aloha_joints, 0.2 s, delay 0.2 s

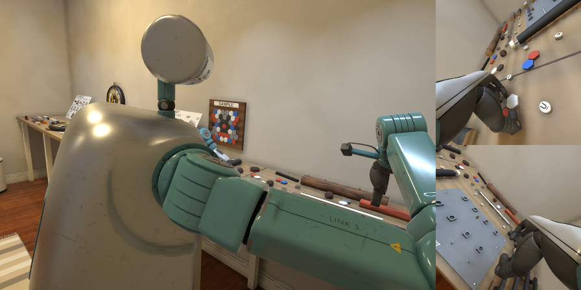R joints 84 50 -46 107 71 -83 19, 582 -222 188, 4 2 -100, 88 48 4, 23, tips 17 21 106, 16 73 107, 6 44 74. L joints 75 69 -66 58 119 -59 -63, 569 523 5, 3 -3 -100, -79 61 -4, 23, tips 16 -20 107, 16 -73 108, 6 -44 74. Torso joints 180. Base. Camera -37 -549 446, 46 86 -22, 89 -46 5
[1.303, 1.210, -1.150, 1.009, 2.070, -1.032, -1.101, 0.24, 0.016, -0.020, 0.107, 0.016, -0.073, 0.108, 0.006, -0.044, 0.074, 1.467, 0.867, -0.807, 1.861, 1.232, -1.447, 0.332, 0.24, 0.017, 0.021, 0.106, 0.016, 0.073, 0.107, 0.006, 0.044, 0.074, 0.180, 0.000, 0.000, 0.000]

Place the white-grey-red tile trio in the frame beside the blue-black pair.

[1.287, 1.199, -1.150, 0.989, 2.082, -1.021, -1.123, 0.15, 0.017, -0.025, 0.106, 0.017, -0.067, 0.107, 0.006, -0.044, 0.074, 1.469, 0.867, -0.807, 1.862, 1.232, -1.448, 0.333, 0.24, 0.017, 0.020, 0.107, 0.016, 0.073, 0.107, 0.006, 0.044, 0.074, 0.180, 0.000, 0.000, 0.000]
